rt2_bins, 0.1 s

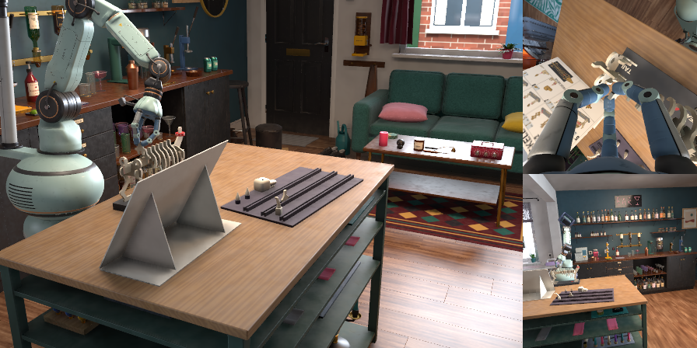R -64 -400 220, -54 -1 -84, 84 0 -54, 9, tips 0 -10 147, 12 6 146, -13 6 146. Base. Camera -1413 -1530 683, 85 43 -32, 45 -89 0

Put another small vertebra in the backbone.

0 128 128 126 127 130 124 255 128 128 128 128 128 128 128 128 128 128 128 128
